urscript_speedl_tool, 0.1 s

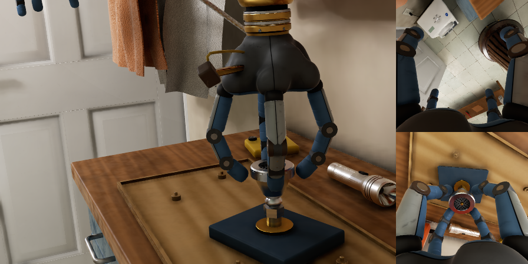R 84 238 686, 0 100 0, 4 0 100, 64, tips 0 -42 179, 42 0 179, 0 41 179, -41 0 179. L -406 8 1304, 7 100 -2, 46 -5 -89, 195, tips 0 110 179, 110 0 179, 0 -110 179, -110 0 179. Camera 355, -2 26 97, 100 7 0

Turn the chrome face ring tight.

speedl(in_tool([0.000, 0.001, 0.000, 0.00, 0.00, -1.77]), a=5) # right
rq_move(172) # right
set_thumb([0.000, 0.000, 0.000]) # right
set_index([0.000, 0.000, 0.000]) # right
set_middle([0.000, 0.000, 0.000]) # right
set_ring([0.000, 0.000, 0.000]) # right
speedl(in_tool([0.000, 0.000, 0.000, 0.00, 0.00, 0.00]), a=5) # left
rq_move(0) # left
set_thumb([0.000, 0.000, 0.000]) # left
set_index([0.000, 0.000, 0.000]) # left
set_middle([0.000, 0.000, 0.000]) # left
set_ring([0.000, 0.000, 0.000]) # left
